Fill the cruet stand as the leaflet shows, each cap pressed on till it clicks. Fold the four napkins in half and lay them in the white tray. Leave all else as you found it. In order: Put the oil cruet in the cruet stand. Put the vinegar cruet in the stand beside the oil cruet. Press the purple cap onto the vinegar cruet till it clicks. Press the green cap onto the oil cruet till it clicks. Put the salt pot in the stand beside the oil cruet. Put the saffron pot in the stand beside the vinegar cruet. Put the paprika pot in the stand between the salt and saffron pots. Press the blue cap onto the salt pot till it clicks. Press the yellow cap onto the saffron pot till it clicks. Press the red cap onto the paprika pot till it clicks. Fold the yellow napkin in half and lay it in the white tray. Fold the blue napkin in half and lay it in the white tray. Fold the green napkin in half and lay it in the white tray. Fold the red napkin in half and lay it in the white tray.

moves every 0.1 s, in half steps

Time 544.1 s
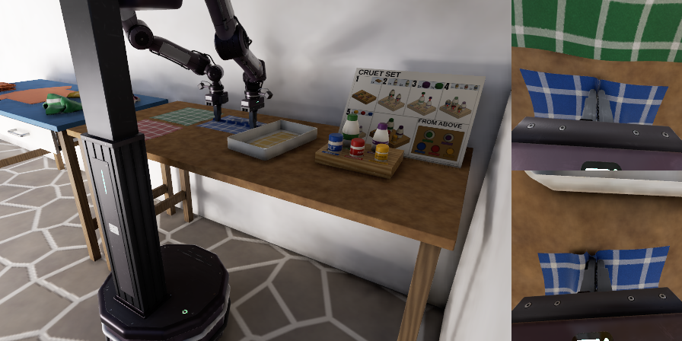C524 R494606603500600500444500417002e479513523 L451606632500600500556500583002e384509593

hold
hold
L496500498500500500508
R499500498502500499508
hold
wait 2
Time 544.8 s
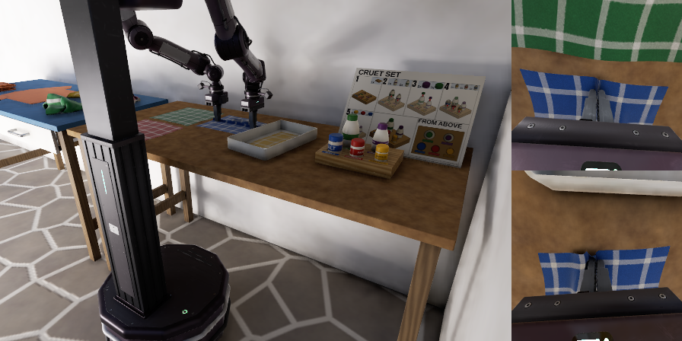C524 R494606603500600500444500417002e479513523 L451606632500600500556500583002e384509593

hold
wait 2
R501492497500500500504 L499494498500500500504
R501484497 L499484498
R499470498 L499468498
R499458498 L499456498
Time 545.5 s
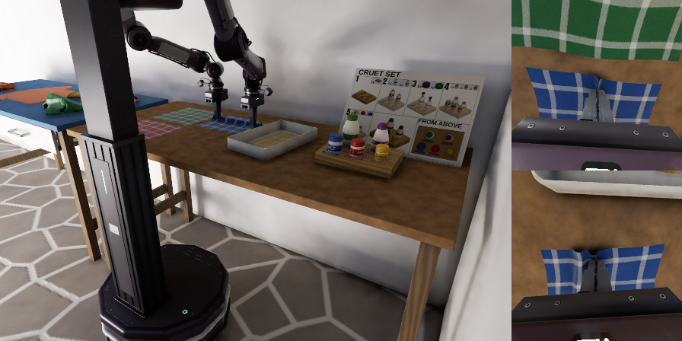C524 R494601603500600500444500417002e479514521 L451601632500600500556500583002e382510592

R499446498e485508491 L499446498
R498440497 L498440497
R499436498 L497436499
R500436500 L499436498
R499438498 L500438500
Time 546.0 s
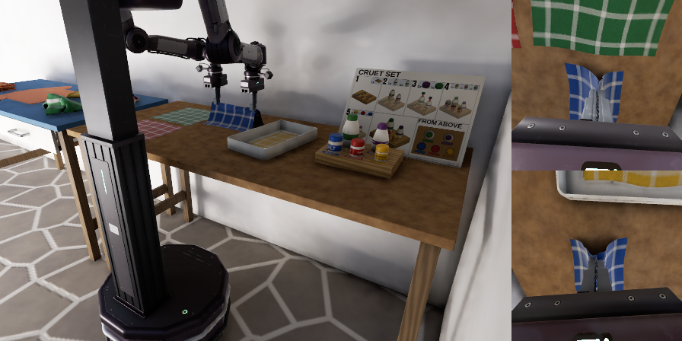C524 R493585603500600500444501417002e473516518 L451584631500600500556500583002e381513588

R499440498 L499440498
R499450498 L499450498
R498464497 L498464497
R501482497 L498482497
R499494498 L499494498
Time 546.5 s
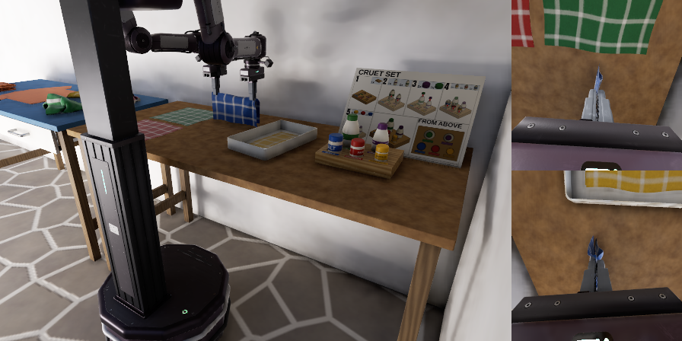C524 R493575603500600500444500417002e468517519 L451575631500600500556500583002e385514582

hold
hold
hold
hold
R501498497
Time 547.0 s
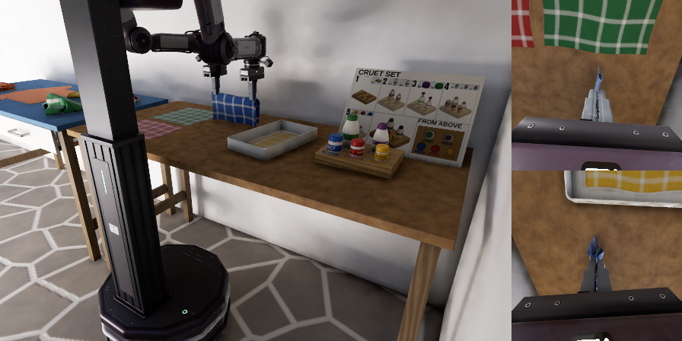C524 R493575603500600500444500417002e468517519 L451575631500600500556500583002e385514582

hold
hold
hold
hold
hold
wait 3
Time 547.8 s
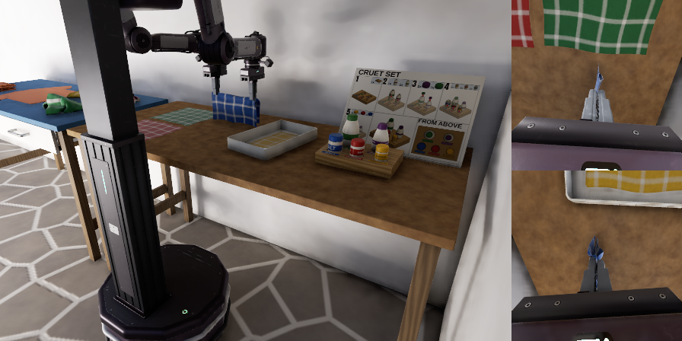C524 R494575603500600500444500417002e468517519 L451575631500600500556500583002e385514582

hold
hold
hold
hold
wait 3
L499498498e500500496
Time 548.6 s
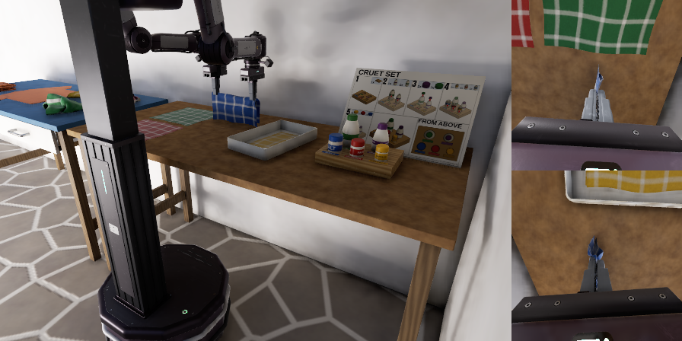C524 R494575603500600500444500417002e468517519 L451575631500600500556500583002e385514582

Le498504489
R500498500500494500500 L495498492500494500500
R502498503500486500500 L487498482502486499500
R503498508500478500500 L483498473502478499500
R502498511500472500500 L478498465500472500500
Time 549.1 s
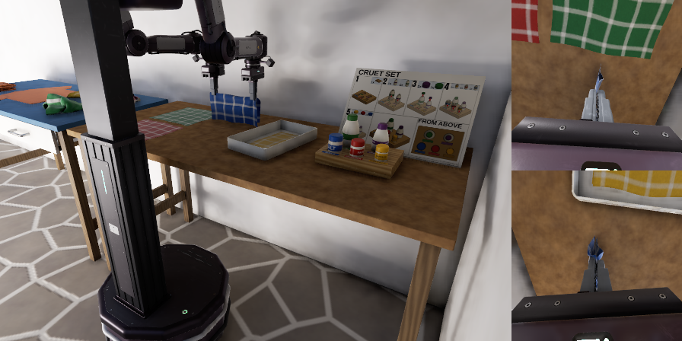C524 R494575604500600500450500413002e469516520 L450575629500600501550499587002e382516576

R501498513500468500500 L478498462500468500500
R501498513500468500500 L480498461500468500500
R500498514500468500500 L482498460500468500500
R498498515500468500500 L483500459500468500500
R496498517502468499500 L484500460498468501500
